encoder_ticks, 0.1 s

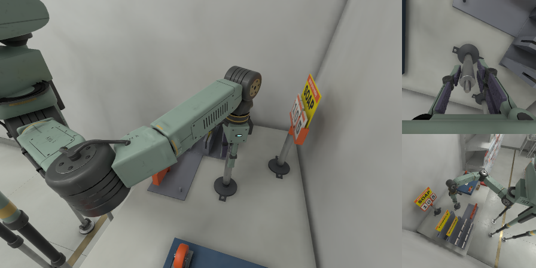R joints 31 100 -80 90 -80 100 -139, 749 140 140, 0 0 -100, -34 94 0, 35. Torso joints 619. Base. Camera 760 -304 562, -19 77 -61, 97 25 2
2400,3181,1140,3074,1137,3187,467,35,619,0,0,2048

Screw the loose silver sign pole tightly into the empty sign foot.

2398,3172,1147,3073,1128,3196,263,19,619,0,0,2048
